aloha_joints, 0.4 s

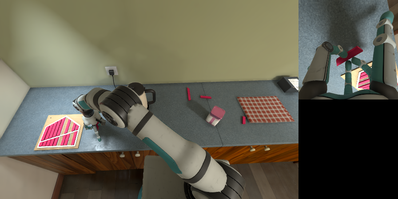R joints -58 64 69 1 48 -41, 402 558 51, -3 -1 -100, -14 99 0, 17, tips 0 -17 133, 104 -34 136, 9 13 133, -9 13 133, -107 -35 134. Torso joints 868. Base. Camera 15 196 904, 59 3 -81, 6 -100 0
[-1.013, 1.120, 1.206, 0.026, 0.833, -0.716, 0.11, 0.000, -0.017, 0.133, 0.104, -0.034, 0.136, 0.009, 0.013, 0.133, -0.009, 0.013, 0.133, -0.107, -0.035, 0.134, 0.868, 0.000, 0.000, 0.000]

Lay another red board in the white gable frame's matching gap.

[-1.015, 1.159, 1.165, 0.024, 0.824, -0.714, 0.09, 0.000, -0.015, 0.132, 0.109, -0.035, 0.132, 0.009, 0.012, 0.132, -0.009, 0.012, 0.132, -0.111, -0.036, 0.131, 0.868, 0.000, 0.000, 0.000]
